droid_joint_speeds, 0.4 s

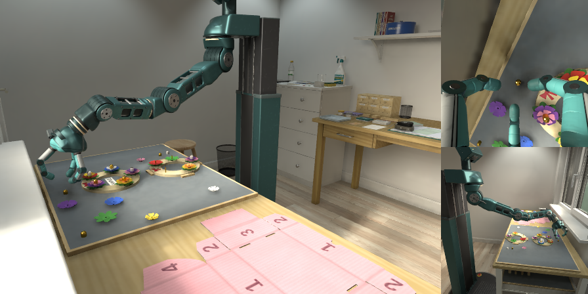R joints -27 60 38 -23 -48 -152, 720 281 59, 25 3 -97, -96 -12 -25, 51, tips 0 -34 139, 29 17 138, -29 17 139. Torso joints 566. Base. Camera 660 1282 416, -40 -87 -28, -91 42 0

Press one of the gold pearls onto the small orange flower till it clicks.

[0.00, 0.01, -0.06, -0.01, 0.04, 0.02, 0.65, 0.000, 0.000, 0.000, 0.000, 0.000, 0.000, 0.000, 0.000, 0.000, -0.003, 0.000, 0.000, 0.000]
